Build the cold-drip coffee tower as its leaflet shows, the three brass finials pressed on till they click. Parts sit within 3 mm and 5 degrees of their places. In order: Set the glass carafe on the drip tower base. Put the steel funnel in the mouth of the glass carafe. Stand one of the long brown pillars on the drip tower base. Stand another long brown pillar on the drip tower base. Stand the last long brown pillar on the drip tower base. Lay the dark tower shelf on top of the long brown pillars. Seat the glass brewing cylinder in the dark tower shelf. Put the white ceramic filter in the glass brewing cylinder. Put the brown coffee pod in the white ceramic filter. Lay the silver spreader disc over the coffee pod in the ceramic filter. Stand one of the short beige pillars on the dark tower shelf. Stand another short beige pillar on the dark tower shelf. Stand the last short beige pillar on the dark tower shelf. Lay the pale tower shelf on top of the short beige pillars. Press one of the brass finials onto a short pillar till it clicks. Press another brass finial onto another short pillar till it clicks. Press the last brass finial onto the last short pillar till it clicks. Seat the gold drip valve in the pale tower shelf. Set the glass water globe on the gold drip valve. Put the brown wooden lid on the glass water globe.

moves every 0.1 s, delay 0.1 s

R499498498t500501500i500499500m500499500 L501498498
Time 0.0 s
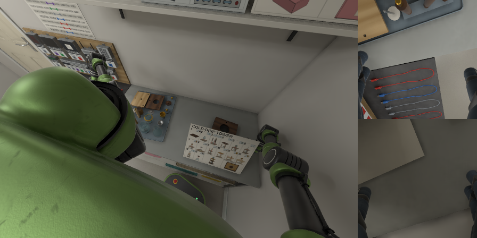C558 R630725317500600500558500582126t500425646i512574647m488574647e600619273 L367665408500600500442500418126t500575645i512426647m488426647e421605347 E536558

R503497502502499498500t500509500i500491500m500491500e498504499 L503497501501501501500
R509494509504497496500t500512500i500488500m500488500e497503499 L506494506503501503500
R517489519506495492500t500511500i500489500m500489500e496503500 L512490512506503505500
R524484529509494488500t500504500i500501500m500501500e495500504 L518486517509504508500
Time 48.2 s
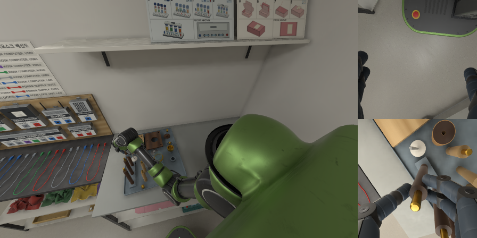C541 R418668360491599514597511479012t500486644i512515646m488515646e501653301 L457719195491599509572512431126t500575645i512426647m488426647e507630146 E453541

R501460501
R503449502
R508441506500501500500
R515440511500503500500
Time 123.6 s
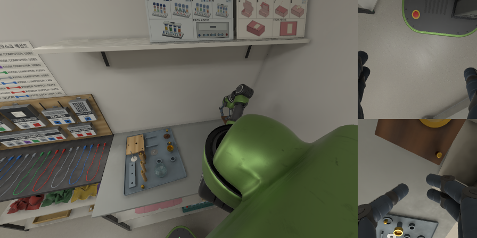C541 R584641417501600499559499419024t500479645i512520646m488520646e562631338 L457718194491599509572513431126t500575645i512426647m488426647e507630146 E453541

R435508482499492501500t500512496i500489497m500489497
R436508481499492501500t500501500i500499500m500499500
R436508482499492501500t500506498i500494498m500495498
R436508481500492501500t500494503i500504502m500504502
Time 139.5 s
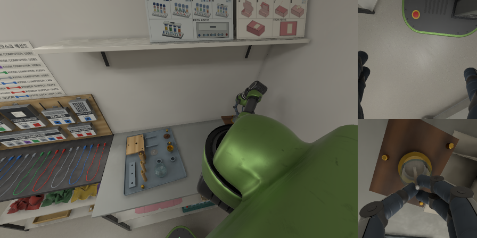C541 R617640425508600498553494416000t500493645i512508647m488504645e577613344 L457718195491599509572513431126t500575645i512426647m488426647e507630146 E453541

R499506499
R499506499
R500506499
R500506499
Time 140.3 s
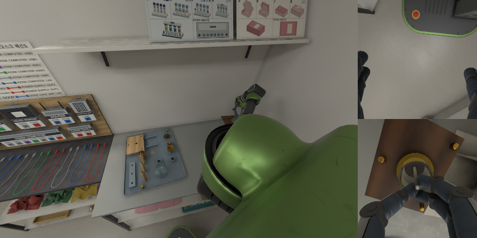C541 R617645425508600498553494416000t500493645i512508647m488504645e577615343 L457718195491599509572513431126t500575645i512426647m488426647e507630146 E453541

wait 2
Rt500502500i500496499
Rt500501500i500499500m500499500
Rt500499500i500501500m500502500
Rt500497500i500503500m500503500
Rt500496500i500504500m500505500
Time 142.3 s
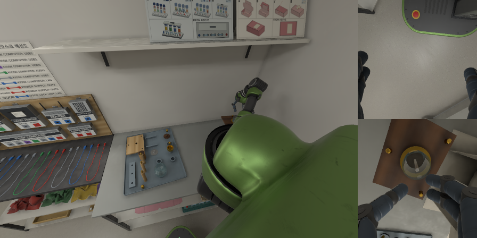C541 R611633424509600498556494417036t500473646i512526647m488526647e574615345 L457718195491599509572513431126t500575645i512426647m488426647e507630146 E453541

R449507486501492501500i500509500
R443511484503491499500
R439513482505491499500
R437514481507491498500
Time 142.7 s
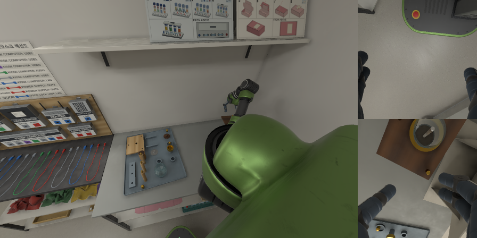C541 R594635419509600502564496423059t500461646i512537647m488537646e565628340 L457718195491599509572513431126t500575645i512426647m488426647e507630146 E453541

R437514481507491499500
R438514481506491500500
R438514482504491501500
R438514482502491501500
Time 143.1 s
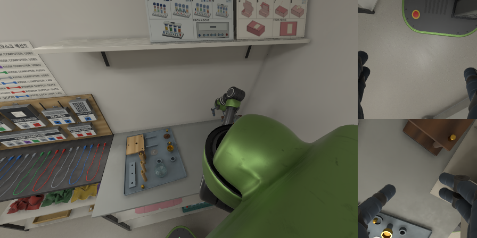C541 R572640413510599511572501430060t500461646i512538647m488537646e553641332 L457718195491599509572513431126t500575645i512426647m488426647e507630146 E453541

R438514482500491501500
R438514482499491501500
R438513483499491502500
R438513483498490502500
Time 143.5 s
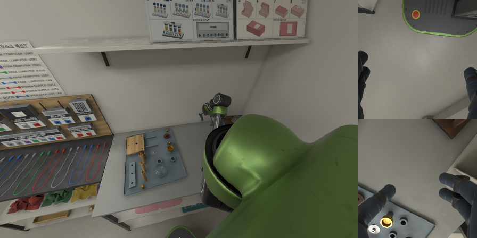C541 R550645408508599513579502439060t500461646i512538647m488537646e543647325 L457718195491599509572513431126t500575645i512426647m488426647e507630146 E453541

R438513483497490502500
R439514482495491502500
R438514482494491502500
R438513483494491501500
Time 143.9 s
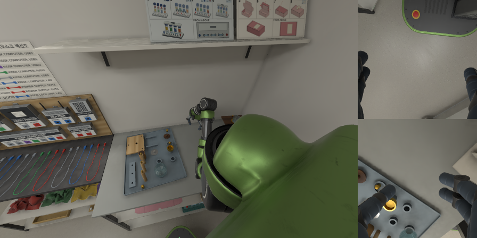C541 R528650402505599510586501448060t500461646i512538647m488537646e535650321 L457718195491599509572513431126t500575645i512426647m488426647e507630146 E453541

R438513483494491501500
R438513483494491501500
R438513482495491501500
R438514482497490501500
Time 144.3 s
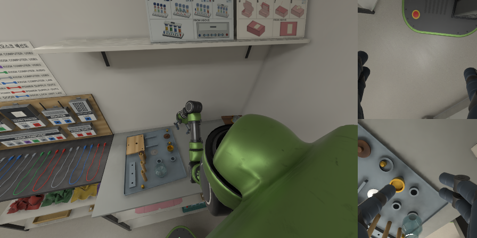C541 R506655396503600503591498458060t500461646i512538647m488537646e526651319 L457718195491599509572513431126t500575645i512426647m488426647e507630146 E453541

R438514482499491501500
R439514482500491501500
R439513482500491501500
R439513482500491501500
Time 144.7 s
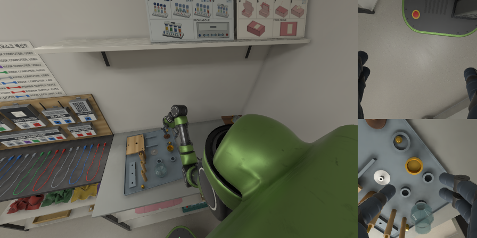C541 R484661390503600501595498469060t500461646i512538647m488537646e519652315 L457718195491599509572513431126t500575645i512426647m488426647e507630146 E453541

R438513482499491502500
R438513482500491502500
R438513482500491502500
R439514482500491501500
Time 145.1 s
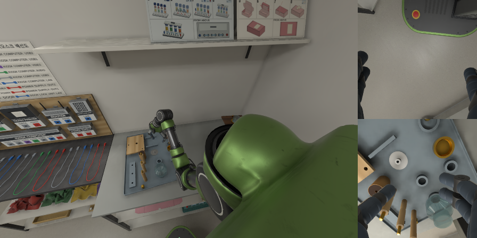C541 R462666385502600501598499479060t500461646i512538647m488537646e512652314 L457718195491599509572513431126t500575645i512426647m488426647e507630146 E453541

R441514483500491501500
R445516484500491501500
R453521487500492502500
R465530489499494501500
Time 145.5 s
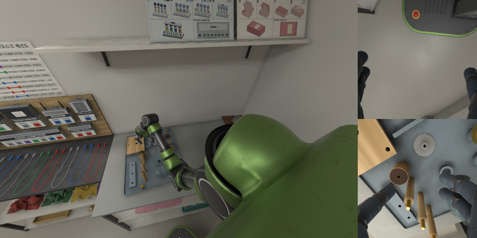C541 R442671379501600500600499490060t500461646i512538647m488537646e504650313 L457719195491599509572512431126t500575645i512426647m488426647e507630146 E453541

R478534493500496501500
R489532496500497501500
R497523498
R500512499
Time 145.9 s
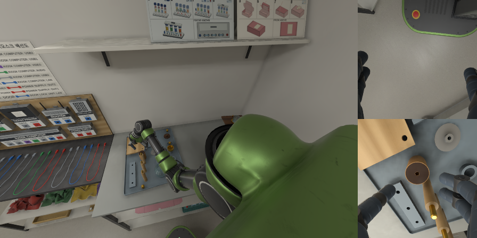C541 R430682377501600500600499497060t500461646i512538647m488537646e500650312 L455718195491599508572512432126t500575645i512426647m488426647e506629147 E453541

hold
hold
hold
hold
hold
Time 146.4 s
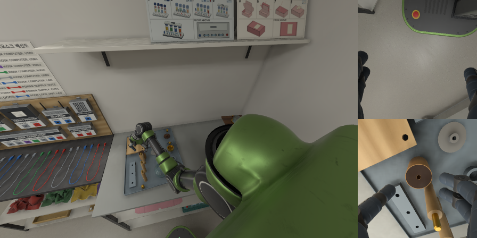C541 R434685377500600500600500496060t500461646i512538647m488537646e504650311 L457719195491599509572512431126t500575645i512426647m488426647e507630146 E453541

hold
R502500499
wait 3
R501506500
R501514500
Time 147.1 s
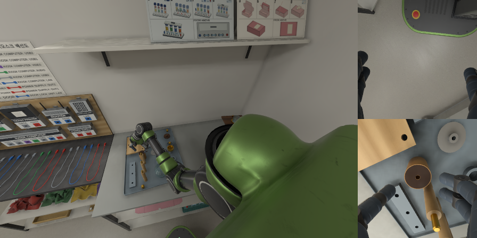C541 R434685377500600500600500496060t500461646i512538647m488537646e504651311 L457719195491599509572512431126t500575645i512426647m488426647e507630146 E453541

R501521499
R500522499
R500519499
R500515499
